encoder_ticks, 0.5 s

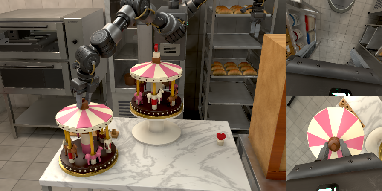R joints 36 127 -134 66 -22 52 74, -260 -775 268, -23 12 -97, 45 89 0, 35. L joints 131 -10 -115 70 -74 48 168, 527 -25 416, 0 0 -100, 0 100 0, 110. Torso joints 879. Base. Camera 162 -1761 755, -16 90 -40, 99 16 -2
2454,3496,523,2798,1798,2641,2894,35,3535,1935,741,2847,1201,2598,3957,110,879,0,0,2048

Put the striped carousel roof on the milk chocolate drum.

2486,3482,508,2800,1793,2613,2899,32,3535,1937,741,2848,1201,2597,3956,110,879,0,0,2048
